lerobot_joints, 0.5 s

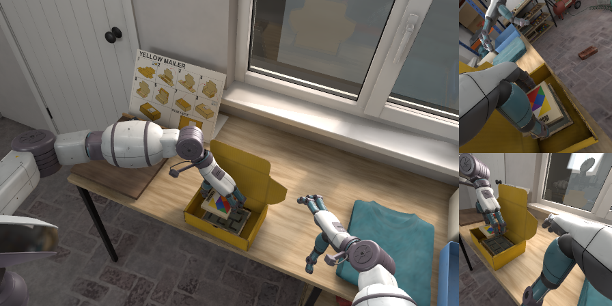R joints 75 79 -56 100 125 -39 -24, 691 -384 931, 0 50 -87, 87 42 24, 119, tips 21 -45 130, 30 159 131, 5 160 132. L joints 101 26 -80 91 89 -60 -35, 725 -93 874, 8 3 -100, 4 100 3, 95, tips 22 0 154, 30 -115 155, 6 -116 155. Torso joints 421. Base. Camera 101 -394 1895, 61 27 -75, 43 -90 3
{"right_j1.pos": 75.2, "right_j2.pos": 78.7, "right_j3.pos": -56.5, "right_j4.pos": 100.4, "right_j5.pos": 124.6, "right_j6.pos": -38.7, "right_j7.pos": -24.2, "right_grip.pos": 100, "right_thumb_x.pos": 21.1, "right_thumb_y.pos": -44.6, "right_thumb_z.pos": 130.3, "right_index_x.pos": 30.0, "right_index_y.pos": 159.4, "right_index_z.pos": 130.8, "right_middle_x.pos": 5.3, "right_middle_y.pos": 160.3, "right_middle_z.pos": 131.9, "left_j1.pos": 100.6, "left_j2.pos": 26.4, "left_j3.pos": -79.5, "left_j4.pos": 90.8, "left_j5.pos": 89.5, "left_j6.pos": -60.2, "left_j7.pos": -34.8, "left_grip.pos": 80, "left_thumb_x.pos": 21.5, "left_thumb_y.pos": -0.2, "left_thumb_z.pos": 154.0, "left_index_x.pos": 29.6, "left_index_y.pos": -115.3, "left_index_z.pos": 154.8, "left_middle_x.pos": 5.7, "left_middle_y.pos": -115.7, "left_middle_z.pos": 154.8, "t1.pos": 421.2, "forward.pos": 0.0, "left.pos": 0.0, "turn_left.pos": 0.0}

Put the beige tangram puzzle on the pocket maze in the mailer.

{"right_j1.pos": 75.1, "right_j2.pos": 78.7, "right_j3.pos": -56.4, "right_j4.pos": 100.4, "right_j5.pos": 124.9, "right_j6.pos": -38.6, "right_j7.pos": -24.4, "right_grip.pos": 100, "right_thumb_x.pos": 21.4, "right_thumb_y.pos": -44.5, "right_thumb_z.pos": 130.3, "right_index_x.pos": 29.9, "right_index_y.pos": 159.3, "right_index_z.pos": 130.5, "right_middle_x.pos": 5.4, "right_middle_y.pos": 160.5, "right_middle_z.pos": 131.8, "left_j1.pos": 96.8, "left_j2.pos": 23.3, "left_j3.pos": -81.7, "left_j4.pos": 86.4, "left_j5.pos": 86.4, "left_j6.pos": -55.8, "left_j7.pos": -37.2, "left_grip.pos": 67, "left_thumb_x.pos": 21.4, "left_thumb_y.pos": -15.6, "left_thumb_z.pos": 154.8, "left_index_x.pos": 29.4, "left_index_y.pos": -102.7, "left_index_z.pos": 155.5, "left_middle_x.pos": 5.7, "left_middle_y.pos": -109.8, "left_middle_z.pos": 154.6, "t1.pos": 420.9, "forward.pos": 0.0, "left.pos": -0.1, "turn_left.pos": 0.0}
